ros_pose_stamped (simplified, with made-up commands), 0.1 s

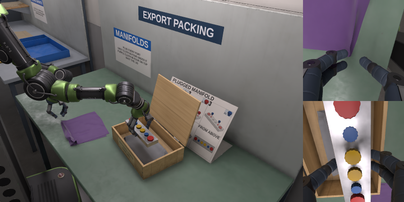R 563 -438 152, 0 0 -100, -99 -11 0, 52, tips 0 -34 145, 12 35 147, -12 35 146. L 237 -23 76, 0 0 -100, -98 -21 0, 20, tips 0 19 145, 12 -18 147, -12 -18 146. Base. Camera 208 -1238 871, 38 75 -54, 89 -45 1
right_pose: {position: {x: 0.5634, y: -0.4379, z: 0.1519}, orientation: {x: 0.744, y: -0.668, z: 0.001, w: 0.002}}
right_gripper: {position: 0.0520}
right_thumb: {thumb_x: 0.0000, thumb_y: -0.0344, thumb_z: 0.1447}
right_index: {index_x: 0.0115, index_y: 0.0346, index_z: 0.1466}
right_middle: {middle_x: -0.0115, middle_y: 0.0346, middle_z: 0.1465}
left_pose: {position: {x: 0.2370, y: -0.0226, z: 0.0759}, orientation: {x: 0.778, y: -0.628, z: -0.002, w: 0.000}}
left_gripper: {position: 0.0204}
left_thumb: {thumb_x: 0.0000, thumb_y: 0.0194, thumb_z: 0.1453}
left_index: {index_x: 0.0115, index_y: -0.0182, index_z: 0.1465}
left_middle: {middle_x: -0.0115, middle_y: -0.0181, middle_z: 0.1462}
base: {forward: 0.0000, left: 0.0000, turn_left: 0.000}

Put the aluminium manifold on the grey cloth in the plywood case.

right_pose: {position: {x: 0.5864, y: -0.4270, z: 0.1448}, orientation: {x: 0.742, y: -0.670, z: 0.001, w: 0.002}}
right_gripper: {position: 0.0372}
right_thumb: {thumb_x: 0.0000, thumb_y: -0.0110, thumb_z: 0.1379}
right_index: {index_x: 0.0115, index_y: 0.0145, index_z: 0.1424}
right_middle: {middle_x: -0.0115, middle_y: 0.0145, middle_z: 0.1421}
left_pose: {position: {x: 0.2364, y: -0.0224, z: 0.0761}, orientation: {x: 0.778, y: -0.628, z: -0.001, w: 0.001}}
left_gripper: {position: 0.0207}
left_thumb: {thumb_x: 0.0000, thumb_y: 0.0192, thumb_z: 0.1449}
left_index: {index_x: 0.0115, index_y: -0.0181, index_z: 0.1466}
left_middle: {middle_x: -0.0115, middle_y: -0.0180, middle_z: 0.1462}
